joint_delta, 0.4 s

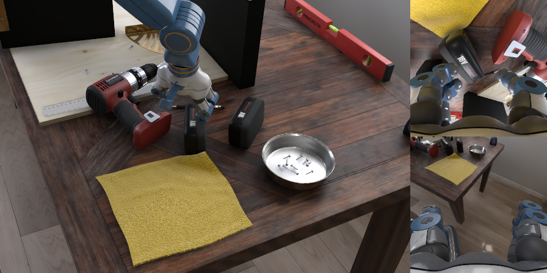R joints 2 21 -4 139 91 40 -77, 393 -34 947, 34 81 -49, 94 -33 10, 115, tips 0 -72 116, 15 70 117, -15 70 117. L joints 52 24 13 100 -50 46 -9, 349 561 871, -6 26 -96, -100 2 7, 58, tips 0 41 116, 15 -39 117, -15 -39 117. Torso joints 107. Camera 642 -267 1546, -21 72 -66, 95 32 4

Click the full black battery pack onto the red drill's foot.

L451521466462501531668501t500500500i500499500m500500500
